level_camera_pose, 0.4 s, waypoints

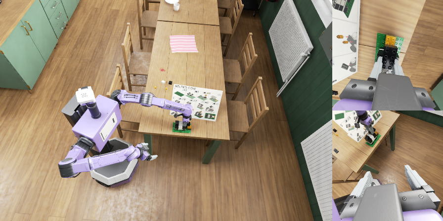R -51 1339 552, 51 76 40, 61 0 -79, 94. L 221 1592 915, 0 100 0, -6 0 -100, 30. Base. Camera 2431, 3 84 55, 100 -4 0
R487835388551576540561500421094 L555898479500600500494500400030 B500500500

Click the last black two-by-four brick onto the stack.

R488835388551576540561500421094 L555898479500600500494500400045
